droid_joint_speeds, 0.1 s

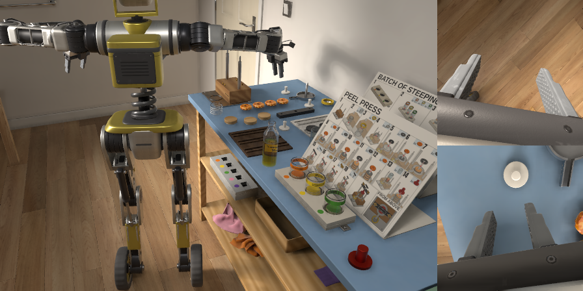R joints 57 74 -59 64 -107 78 -127, 432 -618 106, 8 -18 -98, -90 -44 0, 38. L joints 94 78 -100 128 -117 90 -77, 383 366 170, 26 32 -91, 78 -62 0, 72. Torso joints 471. Base. Camera -1360 -214 716, 87 -5 -49, -6 -100 0

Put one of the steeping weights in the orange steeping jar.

[0.00, -0.14, 0.00, -0.49, -0.07, -0.15, -0.01, 0.66, 0.00, 0.02, 0.00, 0.02, 0.00, 0.00, 0.00, 0.34, 0.000, 0.000, 0.000, 0.00]
